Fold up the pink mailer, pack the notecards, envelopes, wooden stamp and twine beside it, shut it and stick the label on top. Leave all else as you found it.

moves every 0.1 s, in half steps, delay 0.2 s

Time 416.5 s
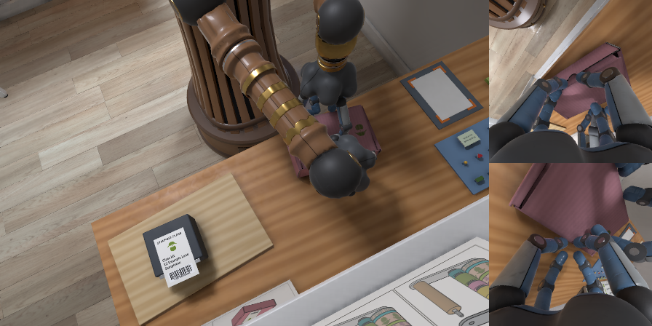C570 R552678312531588537592462513024t500478679i522500679m500522679r478500679e473602373 L541676347505599491591499541036t500529678i514492680m513473677r416500679e538623457

hold
Ri500501501
hold
hold
R500500510 L498488493
R499490498i500501500 L498478501
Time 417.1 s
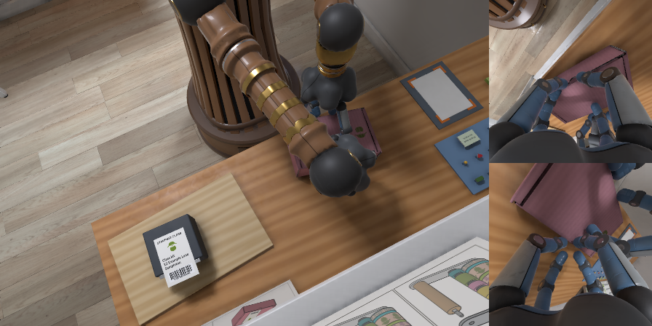C570 R552678312531588536592462513024t500478679i522500679m500522679r478500679e472602373 L541679346505600492591499542036t500530678i514493680m515474676r416500679e538623456

R493470488 L502460509
R481452483502502500500t500501500 L511450515496508499500t500498499m498500500
R460450480489506504500i500499500 L539456516498522500500t500499499m499499500
R438458485477510509500 L569468510500536500500t500499500
R423466494470512513500 L588476509500546500500
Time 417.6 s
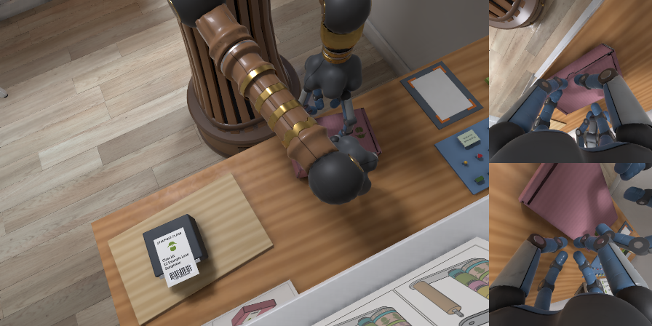C570 R549671308531588537592463512024t500478679i522501679m500522679r478500679e473601371 L543670348504599488593500537033t500524676i514493680m509471678r416500678e539623458

R415470496465514516500 L595482506498552500500
R409476495461516517500 L599486505498552500500
R413478494463514518500 L599484505498552500500
R443484497476508513500 L598484505499552498500
R479494501490504506500 L592484503497550497500
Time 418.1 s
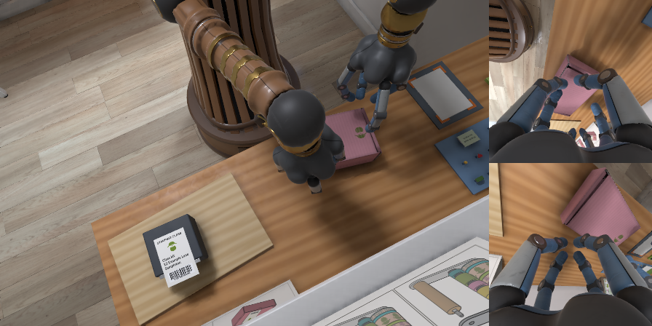C570 R527663305521598503597479509024t500479679i522500679m500522679r478500679e458614387 L568664349498599486600501492033t500523676i514493680m508470678r416500678e542623456

L561490502498532500500e505494470
R500500500
L500498502500502498500
hold
hold
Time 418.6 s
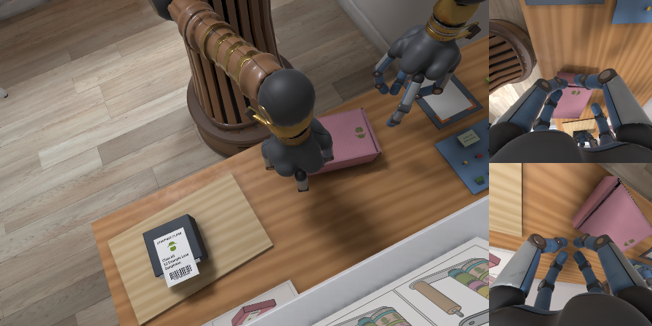C570 R522662304517598496598484507024t500479679i522500679m500522679r478500679e454617392 L584662349494599486593501463033t500523676i514493680m508470678r416500678e544622449

hold
hold
hold
R500500502
L498498501
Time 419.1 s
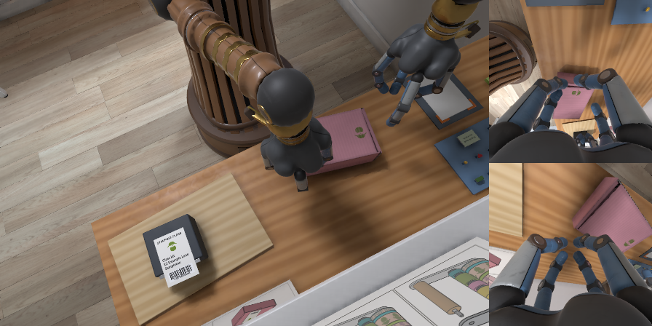C570 R522662304517599496598484507024t500479679i522500679m500522679r478500679e454617392 L584662350494599486593500463033t500523676i514493680m508470678r416500678e544622449

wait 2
R463498473503528497500t500498500i502500500m500502500r498500500 L499500485500504500500t500504503i509506499m492501501r503500501
R427496445505558495500t500492500i508500500m500507500r492500500 L501500469500510500500t500502503i511507498m492504500r509500500
R413496434505570495500t500487500i513500500m500513500r487500500 L501500461502512500500i510506499m494505500r513500500
R414496436505570495500m500511500 L501500461502510500500m498504500r512500500
R414496436505570495500 L501500463502510500500r512500500
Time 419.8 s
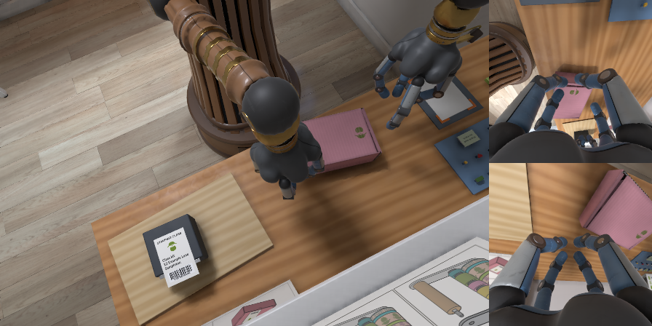C570 R514662299517598494597482486029t500476679i524500679m500524679r476500679e453617392 L584662346494599487592500460034t500525678i519498679m502471679r419500679e544621446

R414496438505568495500e503492478 L503500464500510498500r512500500
R418496439505568497500 L503500464500512498500r512500500
R422496440505566497500 L503500464500512500500r512500500
R420498440503564497500 L503500464500510500500r512500500
R421500442503564497500 L502500467500510500500r512500500
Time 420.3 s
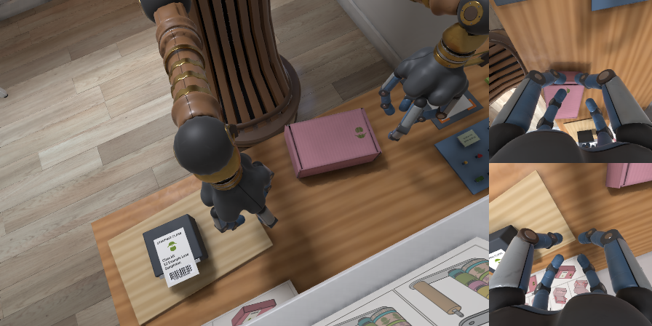C570 R491661281517598489567480428050t500465679i535500679m500535679r465500679e452616387 L585663335492599490587502450030t500525679i525500679m500475679r438500679e545617434

R423500443505564497500 L500498482r512500500
R423500443505564497500 Lr512500500
R425498443503562497500 L501498502500500500500r512500500
R425498443503562497500 Lr512500500
R425500443505564497500 Lr512500500
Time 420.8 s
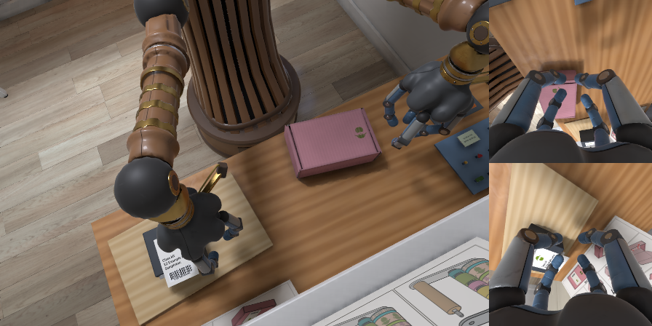C570 R469662264512598485512484402050t500465679i535500679m500535679r465500679e452611377 L585663328491599491583502445030t500525679i525500679m500475679r456500679e546614427

R431500446504560499500 Lr512500500
R458498469500536500500 Lt500496498i494500497m500506497r504500497
Lt500500501i500501500m499500500r502500500
R501496502498500501500 Lt500499500i499500500m500501500r502500500
Lt500502500i503500501m500497501r503500501
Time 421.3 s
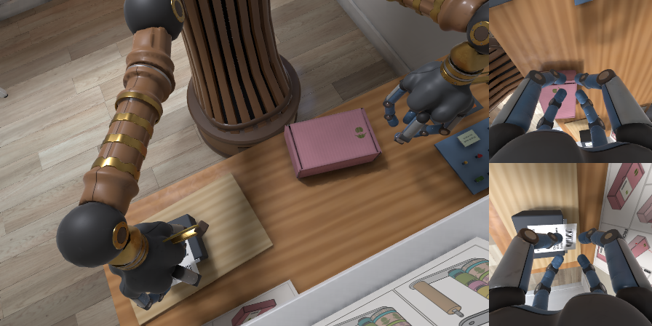C570 R451662250507599485461489409050t500465679i535500679m500535679r465500679e452605365 L585663328491599491583502445028t500524678i524500678m500476678r472500679e546614427

Lt500501500m500498501
Lr502500500
hold
R501496504
hold
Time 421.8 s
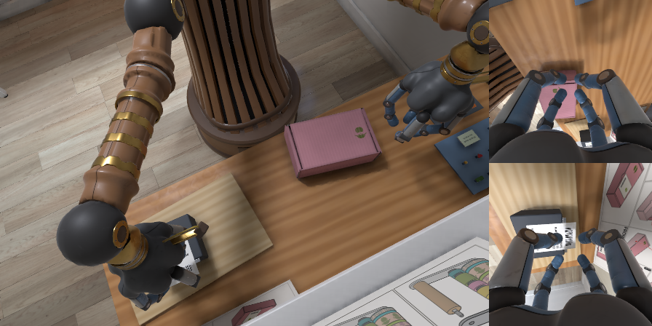C570 R451662250507598484461488409050t500465679i535500679m500535679r465500679e452605365 L585663328491599491583502445030t500525679i525500679m500475679r475500679e546614427

hold
hold
Rt500482500r490500500
Rt500469505r481500504
Rt500469504r481500504
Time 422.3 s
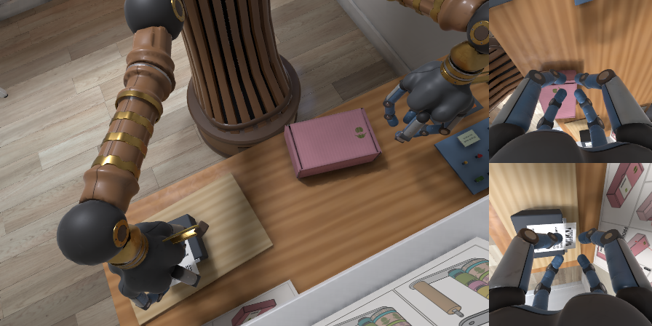C570 R451662250507598484461487409051t500465679i535500679m500535679r465500679e452605366 L585663328491599491583502445030t500525679i525500679m500475679r475500679e546614427

Rt500469500r481500503
Rt500469497r480500502
Rt500469495r480500501
Rt500475495r480500500
Rt500481495r480500498
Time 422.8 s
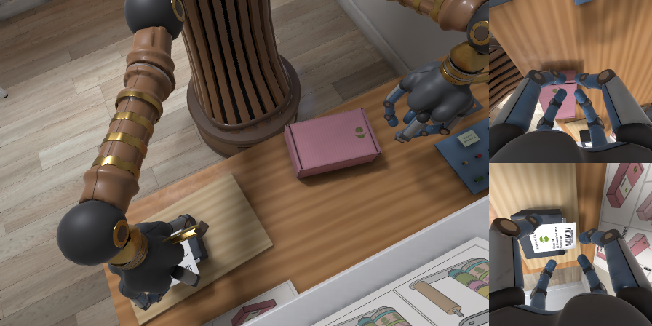C570 R451662250507598484461488409103t500412681i535500679m500535679r435500684e452605365 L585663328491599491583502445030t500525679i525500679m500475679r475500679e546614427

Rt500487497r480500498
Rt500490497r480500496
Rt500491497r480500495
Rt500492497r480500494
R501500502t500493498r480500493
